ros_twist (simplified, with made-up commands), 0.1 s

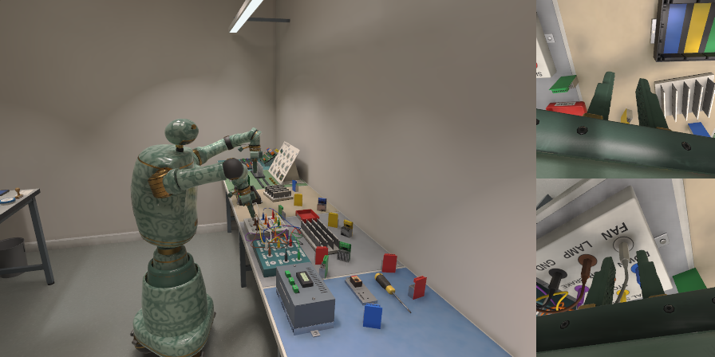R 459 24 79, 31 0 -95, -1 100 0, 27. L 458 282 250, 0 1 -100, 0 100 1, 27. Base. Camera 585 -1528 730, -3 96 -28, 100 3 -1

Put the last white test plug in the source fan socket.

right_twist: {linear: {x: -0.037, y: 0.008, z: 0.248}, angular: {x: 0.00, y: 0.00, z: 0.00}}
right_gripper: {position: 0.027}
left_twist: {linear: {x: 0.000, y: 0.000, z: 0.000}, angular: {x: 0.00, y: 0.00, z: 0.00}}
left_gripper: {position: 0.027}
cmd_vel: {linear: {x: 0.000, y: 0.000}, angular: {z: 0.00}}
